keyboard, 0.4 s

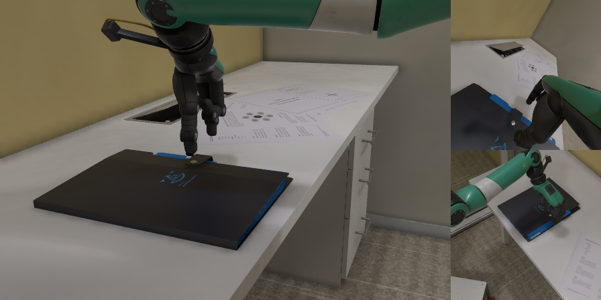R -45 221 741, 1 100 5, 33 -5 94, 46, tips 23 12 153, 21 103 154, 8 54 92. Camera 1042, -1 32 95, 100 3 0

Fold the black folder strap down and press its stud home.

> r42 z2 thumb -1 1 0 middle 0 0 1
